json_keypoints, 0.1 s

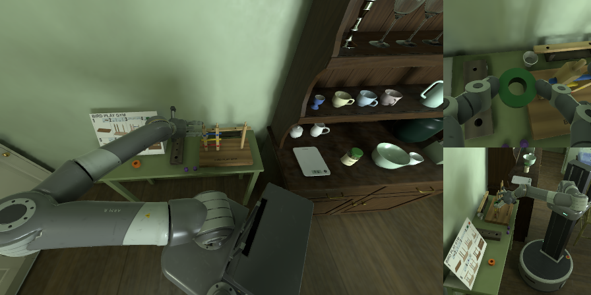R 455 -363 1067, 23 -69 -69, -93 -36 4, 41, tips 0 -33 175, 30 94 176, 0 31 178, -30 96 176. Base. Head -62 52. Camera -25 90 1688, 29 -54 -79, -88 -47 0
{"arm": {"points": [427.1, -280.3, 1148.9, 483.4, -352.2, 1065.4, 426.9, -373.9, 1068.0], "thumb": [0.0, -32.7, 175.4], "index": [30.3, 94.3, 176.3], "middle": [0.0, 31.1, 177.8], "ring": [-30.3, 95.7, 176.2]}, "base": [0.0, 0.0, 0.000], "head": [-1.082, 0.909]}

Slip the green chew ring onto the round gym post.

{"arm": {"points": [401.6, -315.6, 1173.3, 447.1, -392.5, 1090.0, 404.0, -407.1, 1092.4], "thumb": [0.0, -7.4, 166.7], "index": [30.3, 94.3, 176.7], "middle": [0.0, -8.7, 160.9], "ring": [-30.3, 95.6, 176.3]}, "head": [-1.081, 0.909]}
